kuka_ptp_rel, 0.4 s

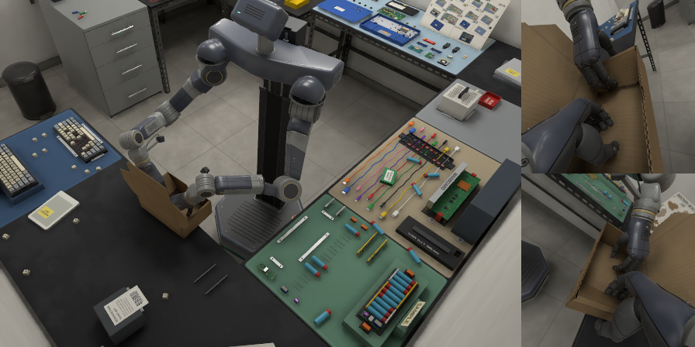R joints 46 46 -58 83 66 -91 -53, 488 -195 821, -6 -10 -99, 29 95 -11, 50, tips 15 17 124, 21 80 126, 4 84 125, -12 84 121, -27 81 109. L joints 12 47 -60 74 53 -66 -21, 514 -52 797, -1 1 -100, -42 91 2, 27, tips 15 -25 124, 21 -68 125, 4 -68 125, -12 -68 121, -27 -70 109. Torso joints 530. Base. Camera 1137 667 2075, -57 -34 -75, -54 84 3

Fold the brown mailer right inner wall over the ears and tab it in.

R: PTP_REL {A1 -0.15, A2 0.19, A3 0.01, A4 0.01, A5 0.18, A6 -0.31, A7 -0.38}
R: GRIP(40.4)
R: SET_thumb({thumb_x 0.1, thumb_y 4.8, thumb_z -1.0})
R: SET_index({index_x 0.0, index_y -5.7, index_z -1.0})
R: SET_middle({middle_x -0.1, middle_y -4.9, middle_z -1.0})
R: SET_ring({ring_x 0.1, ring_y -0.9, ring_z 0.0})
L: PTP_REL {A1 0.37, A2 0.22, A3 1.10, A4 1.58, A5 0.51, A6 0.13, A7 0.40}
L: GRIP(29.5)
